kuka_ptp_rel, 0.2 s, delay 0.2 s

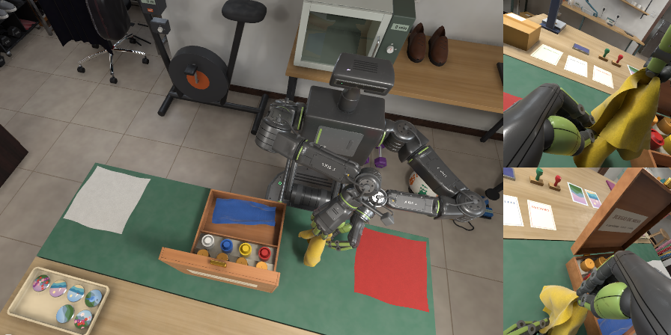R joints 126 4 -100 80 91 -105 111, 490 -4 987, 1 0 -100, 74 -68 1, 0, tips 14 45 124, 21 54 127, 3 51 126, -13 47 121, -28 49 109. L joints 83 48 -91 135 18 -62 149, 468 28 868, 33 -80 -49, -93 -38 -1, 0, tips 15 -42 124, 22 -50 126, 4 -44 124, -12 -47 122, -28 -48 110. Torso joints 230. Base. Camera 862 -153 1864, -53 -12 -84, -24 97 1

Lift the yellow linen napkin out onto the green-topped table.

L: PTP_REL {A1 0.03, A2 0.02, A3 0.00, A4 -0.04, A5 0.04, A6 0.06, A7 -0.02}
